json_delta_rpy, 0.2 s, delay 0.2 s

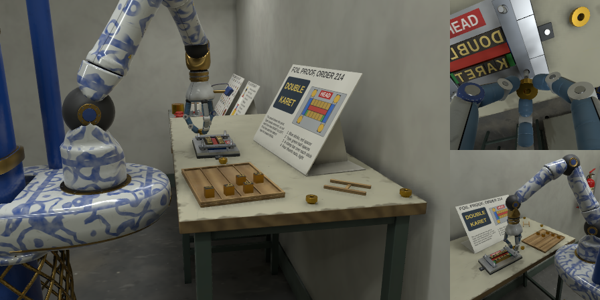R 337 316 86, 3 -1 -100, -75 -67 -2, 20, tips 0 -15 146, 17 9 146, -16 10 146. Base. Camera 236 -938 359, 13 96 -26, 99 -14 -2

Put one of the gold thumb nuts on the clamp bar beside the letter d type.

{"arm": {"position": {"x": 0.1, "y": 0.2, "z": -5.0}, "grip": 0.03}}
